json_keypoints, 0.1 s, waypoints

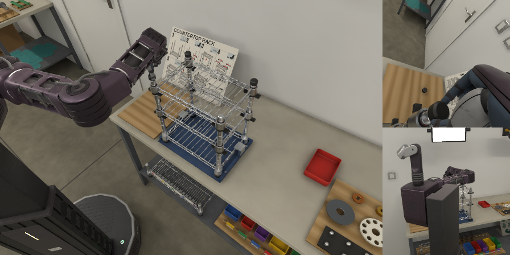R 172 -542 392, 0 0 -100, 99 17 0, 14, tips 12 20 105, 12 55 106, 6 38 53, -9 36 47, -18 35 43. Base. Camera -558 -578 934, 64 -8 -76, -19 -98 -6
{"arm": {"points": [171.8, -542.4, 511.9, 155.5, -545.2, 391.9, 188.6, -539.6, 392.0], "thumb": [12.3, 20.1, 104.5], "index": [12.5, 54.9, 105.5], "middle": [5.7, 37.7, 53.1], "ring": [-8.8, 35.7, 47.4], "little": [-18.1, 34.6, 43.0]}, "base": [0.0, 0.0, 0.000]}

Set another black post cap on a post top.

{"arm": {"points": [172.3, -541.9, 502.6, 162.4, -543.9, 382.6, 182.1, -540.6, 382.6], "thumb": [13.4, 30.2, 102.7], "index": [14.1, 45.3, 103.2], "middle": [5.7, 37.2, 53.8], "ring": [-8.0, 34.5, 48.4], "little": [-17.5, 33.6, 43.9]}, "base": [0.4, -0.3, 0.000]}
